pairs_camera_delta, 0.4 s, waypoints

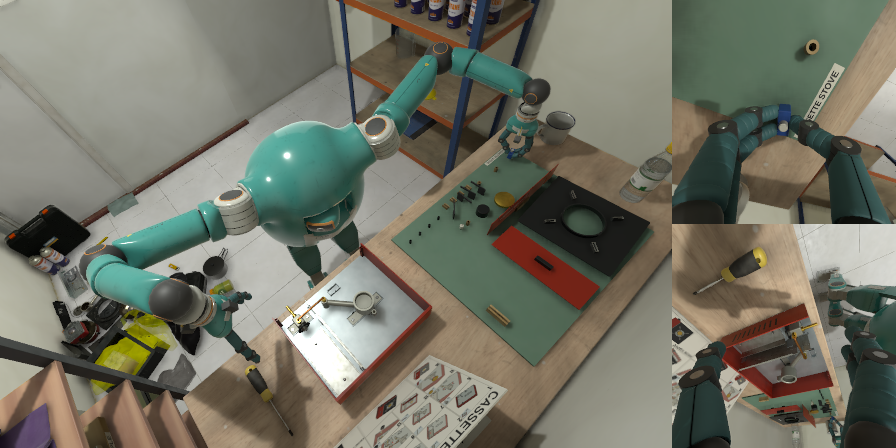R -203 237 805, 38 44 81, -32 -76 56, 126, tips 0 -75 145, 12 74 147, -12 74 147. L 600 -249 1184, 13 54 83, -85 -37 37, 9, tips 0 13 145, 12 -13 147, -12 -13 146. Base. Camera 972, -13 -54 -83

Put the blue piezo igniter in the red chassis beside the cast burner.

R: thumb thumb_x=+0 thumb_y=+0 thumb_z=+0 index index_x=+0 index_y=+0 index_z=+0 middle middle_x=+0 middle_y=+0 middle_z=+0 | L: position x=-74 y=+71 z=-104 rotation rx=+0.6 ry=+1.2 rz=+2.3 grip=-9 thumb thumb_x=+0 thumb_y=-16 thumb_z=-8 index index_x=+0 index_y=+13 index_z=-6 middle middle_x=+0 middle_y=+11 middle_z=-4 | base forward=+0 left=+0 turn_left=+0.0
